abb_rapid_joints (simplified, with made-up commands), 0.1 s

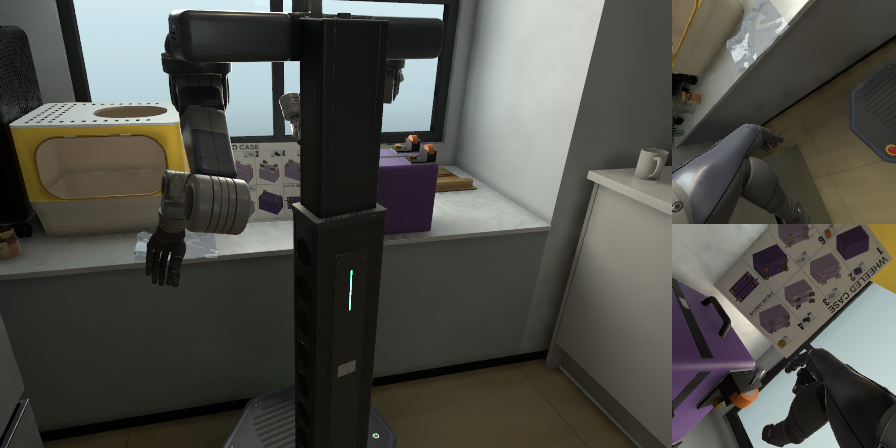R joints 36 87 -112 94 26 -87 5, 567 -308 1016, 24 -94 -23, 79 33 -52, 55, tips 14 -1 124, 15 95 125, 7 43 74, -10 41 66, -21 39 59. L joints -13 -58 17 130 0 -63 -1, 127 306 814, -44 26 -86, -90 -4 44, 96, tips 15 12 123, 21 -106 124, 4 -106 125, -13 -107 122, -28 -104 102. Torso joints 634. Base. Camera -862 444 1392, 79 -46 -41, -50 -87 3
T_ROB_R: MoveAbsJ [36.3,86.8,-111.9,94.2,25.9,-87.1,4.9], v10, fine, tool0;
T_ROB_R: g_MoveTo 54.8;
T_ROB_R: Set_thumb [14.4,-0.9,123.9];
T_ROB_R: Set_index [14.7,94.7,125.3];
T_ROB_R: Set_middle [6.5,43.1,74.3];
T_ROB_R: Set_ring [-9.9,40.7,65.9];
T_ROB_R: Set_little [-21.0,39.4,59.5];
T_ROB_L: MoveAbsJ [-13.0,-57.6,17.4,130.0,0.5,-63.5,-1.4], v10, fine, tool0;
T_ROB_L: g_MoveTo 96.0;
T_ROB_L: Set_thumb [15.1,12.1,123.1];
T_ROB_L: Set_index [21.1,-105.7,124.2];
T_ROB_L: Set_middle [4.0,-106.2,125.3];
T_ROB_L: Set_ring [-12.5,-106.9,121.6];
T_ROB_L: Set_little [-28.1,-104.4,102.2];
Set_torso [634.2];
Set_base [0.0,0.0,0.0];

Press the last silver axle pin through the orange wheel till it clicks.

T_ROB_R: MoveAbsJ [46.9,88.9,-104.6,98.6,35.2,-74.6,-2.4], v500, fine, tool0;
T_ROB_R: g_MoveTo 54.3;
T_ROB_R: Set_thumb [14.4,-0.8,123.9];
T_ROB_R: Set_index [14.8,94.1,125.2];
T_ROB_R: Set_middle [6.4,43.1,74.0];
T_ROB_R: Set_ring [-9.9,40.7,65.7];
T_ROB_R: Set_little [-21.2,39.5,59.1];
T_ROB_L: MoveAbsJ [-13.0,-57.5,17.4,129.8,0.4,-63.4,-1.4], v10, fine, tool0;
Set_base [0.0,-0.1,0.0];
